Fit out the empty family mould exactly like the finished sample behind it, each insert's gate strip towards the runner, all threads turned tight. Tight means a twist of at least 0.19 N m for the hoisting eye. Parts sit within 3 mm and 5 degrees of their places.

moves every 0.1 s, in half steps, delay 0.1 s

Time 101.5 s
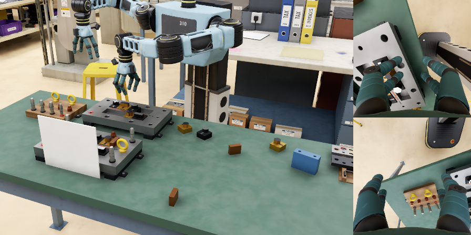C527 R391629677500600500575500434112t519434631i519566631m481566631r481434631e425576745 L444658634500600499566500575038t519527631i519472631m481473631r481527631e494595576

B486460522
B489468518
B492477513
B495487508
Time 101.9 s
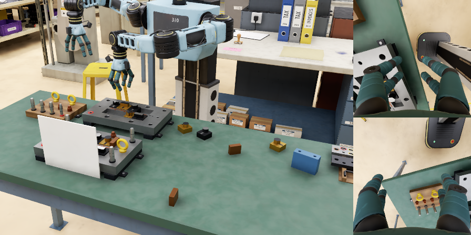C527 R381629684500600500579500439112t519434631i519566631m481566631r481434631e410576754 L436658645500600499561500579038t519527631i519472631m481473631r481527631e491595590

hold
hold
hold
hold
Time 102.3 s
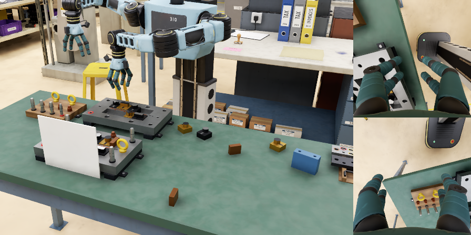C527 R379628685500600500580500440112t519434631i519566631m481566631r481434631e407576756 L435657646500600500560500580038t519527631i519472631m481473631r481527631e490595593

hold
hold
hold
hold
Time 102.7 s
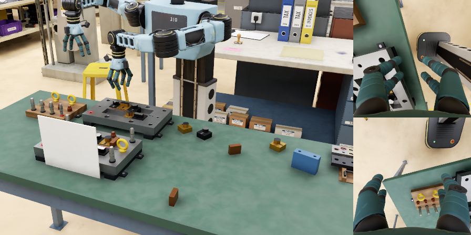C527 R379629685500600500580500440112t519434631i519566631m481566631r481434631e408576756 L435658647500600499560500580038t519527631i519472631m481473631r481527631e490595593

L513496487
L521492472
L541492443
L564492414500498500500
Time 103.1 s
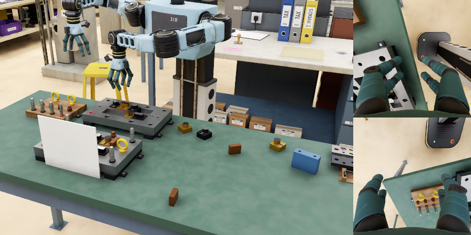C527 R379628685500600500580500440112t519434631i519566631m481566631r481434631e408576756 L436657645500600500560500580038t519527631i519472631m481473631r481527631e491595592

L585496389
L600498373
L611498367499496498500
L618500369
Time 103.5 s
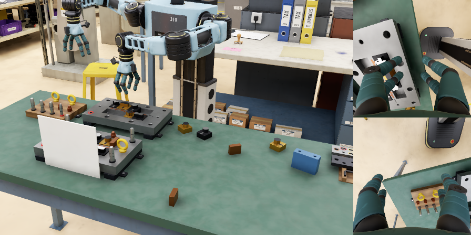C527 R379628685500600500580500440112t519434631i519566631m481566631r481434631e408576756 L447656629499600500559501580038t519527631i519472631m481473631r481527631e504593578

L623500375500496497500
L629500380500496497500
L633500385500496497500
L639500388500496497500
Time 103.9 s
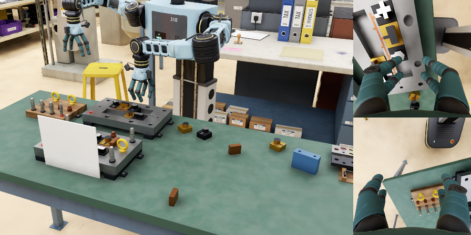C527 R379628685500600500580500440112t519434631i519566631m481566631r481434631e408576756 L466656609499600500558501582038t519527631i519472631m481473631r481527631e529591566

L641500394500496497500
L646500400500496497500
L651500407499496498500
L653500412499496498500
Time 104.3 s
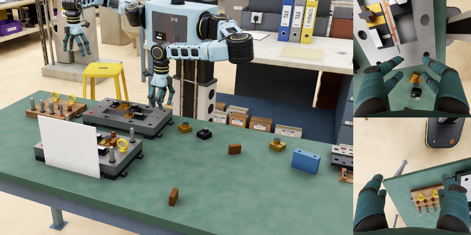C527 R379628685500600500580500440112t519434631i519566631m481566631r481434631e408576756 L487656591499600500556500583038t519527631i519472631m481473631r481527631e559590566

L656500418499496498500
L658502424500496497500
L656508431
L646516442
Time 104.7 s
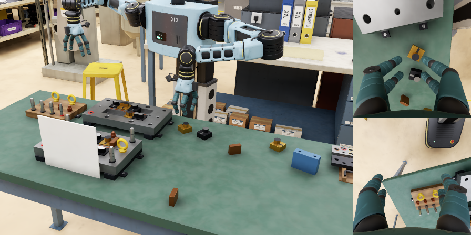C527 R379628685500600500580500440112t519434631i519566631m481566631r481434631e408576756 L511656577498600500554501584038t519527631i519472631m481473631r481527631e588590579

L618524457499498496500
L581530472
L547524485
hold
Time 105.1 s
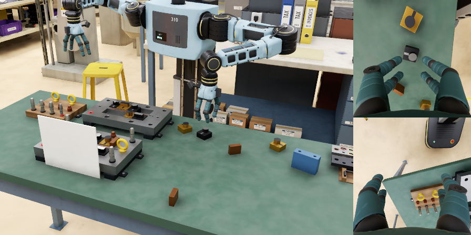C527 R379628685500600500580500440112t519434631i519566631m481566631r481434631e408576756 L531660569499600501553500584038t519527631i519472631m481473631r481527631e602589594

hold
hold
hold
hold
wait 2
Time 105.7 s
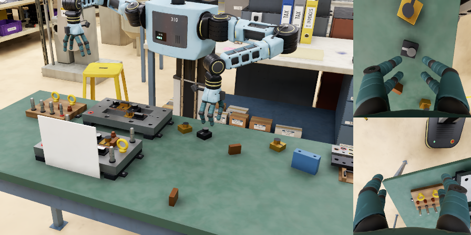C527 R379628685500600500580500440112t519434631i519566631m481566631r481434631e408576756 L534661568500600500553500585038t519527631i519472631m481473631r481527631e603589595

L498500501
hold
L500500503
hold
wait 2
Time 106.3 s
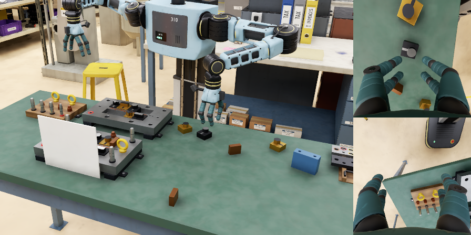C527 R379628685500600500580500440112t519434631i519566631m481566631r481434631e408576756 L533661568500600500553500585038t519527631i519472631m481473631r481527631e603589595

L500514500
L498532501
L498550501
L498558501
L500552500498500501500
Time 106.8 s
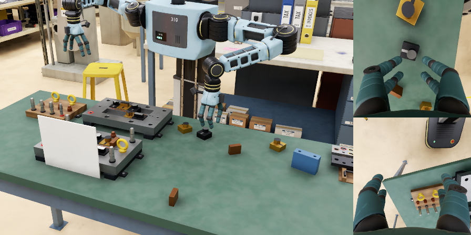C527 R379628685500600500580500440112t519434631i519566631m481566631r481434631e408576756 L533665568500600500553499585038t519527631i519472631m481473631r481527631e602589594

L501542502
L501524502
hold
hold
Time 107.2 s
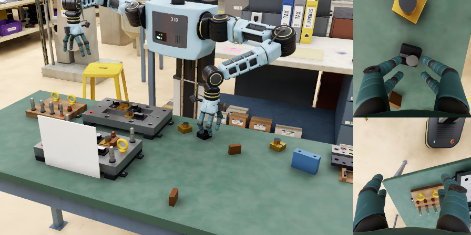C527 R379628685500600500580500440112t519434631i519566631m481566631r481434631e408576756 L533673568500600500553500585038t519527631i519472631m481473631r481527631e600590591

hold
Lt500493499i500506500m500505500r500495500
Lt500487499i500512500m500511500r500489500
Lt500487500i500505501
Lt500493500i500498500m500511500r500489500
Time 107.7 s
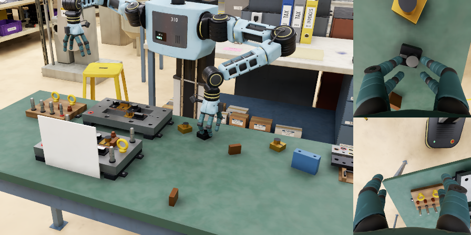C527 R379628685500600500580500440112t519434631i519566631m481566631r481434631e408576756 L533673568500600500553500585030t519521631i519475631m481477631r481523631e600590591

Lt500496498i500510497m500505498r500496498
Lt500496497i500514496m500504498r500496498
Lt500491497i500518496m500508497r500492497
Lm500508497r500492497
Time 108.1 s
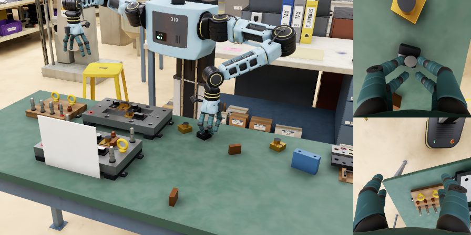C527 R379628685500600500580500440112t519434631i519566631m481566631r481434631e408576756 L533673568500600500553500585020t519516630i519479630m481486629r481514629e600590591

L501498502t500490497i500513496m500508497r500492497
L501496502t500489496i500514495m500506498r500494498
L501492502t500489496i500516494r500495498
L500476500500492500500t500488496i500517494m500505498r500495498
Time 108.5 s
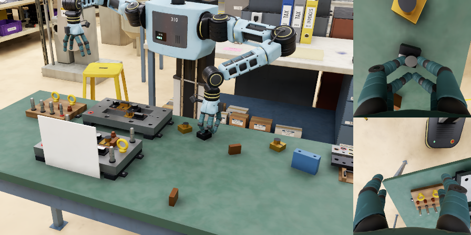C527 R379628685500600500580500440112t519434631i519566631m481566631r481434631e408576756 L533673568500600500553500585018t519515631i519481631m481493627r481507627e600590591

L498456501500482500500t500488495i500519493m500506497r500494497
L488428505500462500500t500487495i500520492m500507496r500493497
L476404509502442499500i500522491m500508496r500492496
L455398514503424500500t500486494i500523490m500509495r500491495
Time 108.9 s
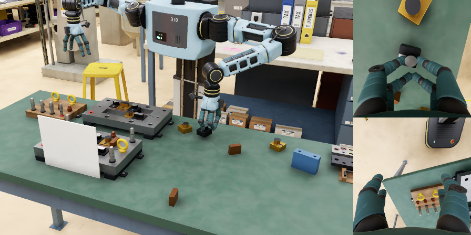C527 R379628684500600500580500440112t519434631i519566631m481566631r481434631e408576756 L532668568500600500546500589018t519515630i519480631m481494627r481506627e601589593

L433406519504410499500t500485494i500525489m500510495r500490495
L414430524503402500500t500485493m500511494r500489494
L404454528502396499500t500484493i500527488m500512494r500488494e428496422
Re502494499 L398474530503394500500t500483492i500528487m500513493r500487493e416492424
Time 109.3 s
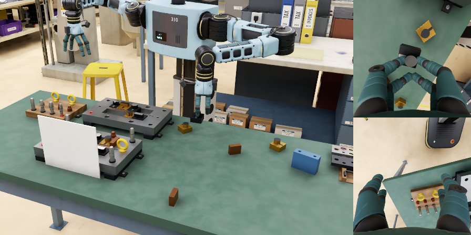C527 R379628685500600500580500440112t519434631i519566631m481566631r481434631e408576756 L523653571500600501502499600017t519514630i519481631m481494627r481506626e597589587

L398486530503392500500i500529486m500514492r500486492
L399494529501390502500t500482492i500530485m500515492r500485492
L402496529501388502500t500481491i500531484m500516491r500484491
L403498531503386503500i500532483m500517490r500483490
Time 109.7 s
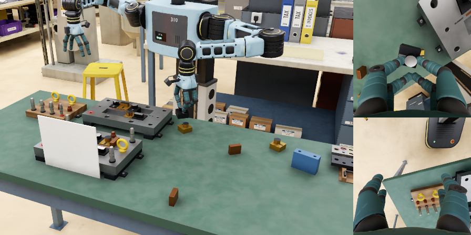C527 R379628684500600500580500440112t519434631i519566631m481566631r481434631e408575756 L507650575500600503446498584017t519514630i519481631m481495626r481506626e583588575

L403498531501386504500t500480490i500533482m500518489r500482489
L403498531501386504500i500534481m500519488r500481488e404496465
Re497506500 L402496529501386504500t500479489i500535480m500520487r500480487e403496471
L402496529501386504500t500478489i500536479r500479487e404496475
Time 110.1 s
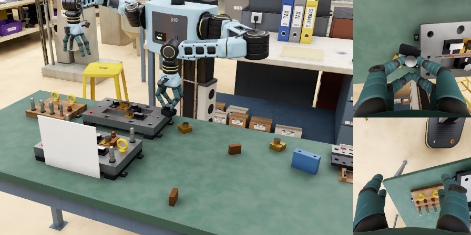C527 R379628685500600500580500440112t519434631i519566631m481566631r481434631e408575756 L491651580498600503407497537017t519514630i519481631m481495626r481505626e568588568

L402496529499386506500i500537478m500521486r500478486e399500482
L400496530498388504500e396500487
L400496530498388504500e391502494
L399496532498390504500e386504500
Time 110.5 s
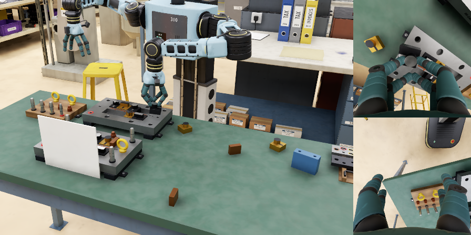C527 R379628685500600500580500440112t519434631i519566631m481566631r481434631e408575756 L475650584495600501403495475017t519514630i519481631m481495626r481505626e551587565

L395498533498392504500e385502509
L390498534497394505500e378502518
L387502533495398504500e376504529
L387510533497406503500e378508538
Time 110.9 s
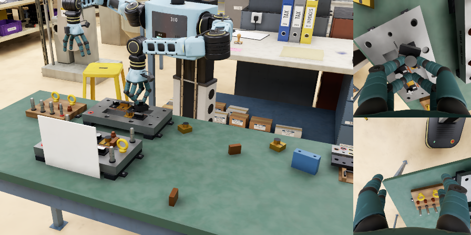C527 R379628685500600500580500440112t519434631i519566631m481566631r481434631e408575756 L458651589495600497434494425017t519514630i519481631m481495626r481505626e532588566

L393520531497416503500
L418528526498434504500
L447532518498454504500
L475524508498474504500
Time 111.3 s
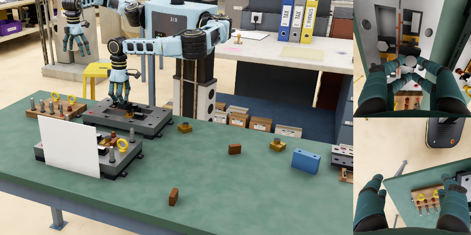C527 R379629685500600500580500440112t519434631i519566631m481566631r481434631e408575756 L439654594497600493480492402017t519514630i519481631m481495626r481505626e512590573

hold
hold
L503498500500498500500
hold
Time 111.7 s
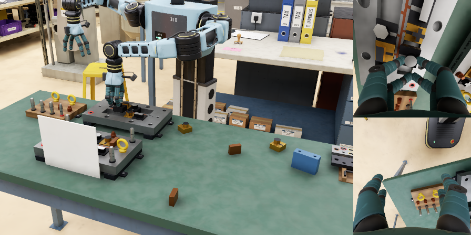C527 R379628685500600500580500440112t519434631i519566631m481566631r481434631e408575756 L437657595496600492488492401017t519514630i519481631m481495626r481505626e510591574

hold
hold
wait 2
L507496499
hold
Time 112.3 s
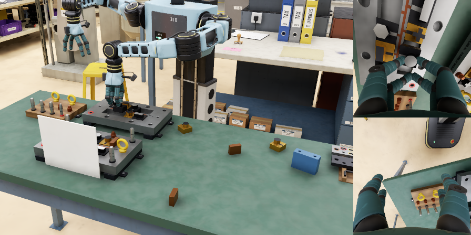C527 R379628685500600500580500440112t519434631i519566631m481566631r481434631e408575756 L437657595496600492489492401017t519514630i519481631m481495626r481505626e510592574

hold
hold
hold
L503498500502502499500
L503502497503504497500
